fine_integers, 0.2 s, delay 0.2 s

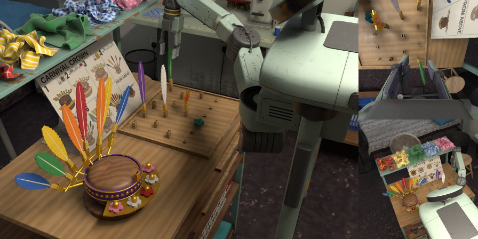R 713 -427 207, 5 9 -99, 100 0 5, 43. Base. Camera 54 896 874, 35 -76 -56, -91 -42 1
71277,-42719,20667,-21974,-21963,-1616,4300,0,0,0

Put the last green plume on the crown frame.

71532,-46482,18436,-22050,-22017,-1561,4300,2,1,0
